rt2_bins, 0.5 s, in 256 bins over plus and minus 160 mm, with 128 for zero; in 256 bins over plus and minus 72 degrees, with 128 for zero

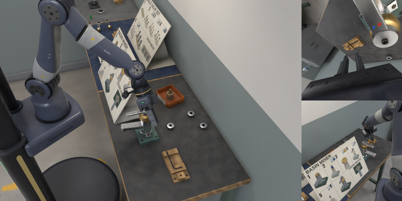R 277 -438 1053, -7 -55 -83, 75 52 -40, 22. Base. Camera -256 -941 1870, 51 51 -69, 70 -72 -1

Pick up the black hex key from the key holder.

0 117 92 111 120 149 181 205 128 128 128
